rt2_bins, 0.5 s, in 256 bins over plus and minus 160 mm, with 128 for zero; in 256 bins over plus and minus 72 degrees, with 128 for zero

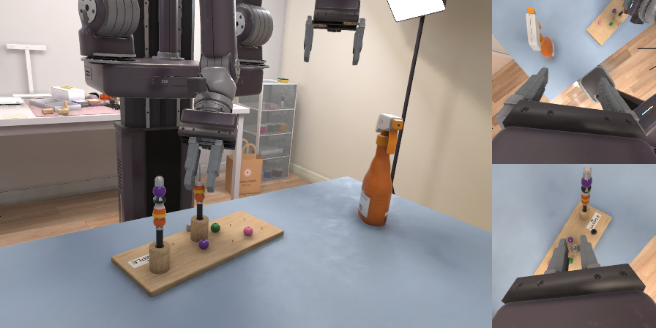R 458 -159 114, 47 -40 -78, -63 -78 2, 25. L 372 199 324, 28 -29 -92, -72 -69 0, 94. Base. Camera 971 -428 330, -78 55 -30, 56 83 6

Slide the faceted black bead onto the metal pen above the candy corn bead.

0 117 135 133 128 128 128 187 128 128 128 128 128 128 0 128 128 128
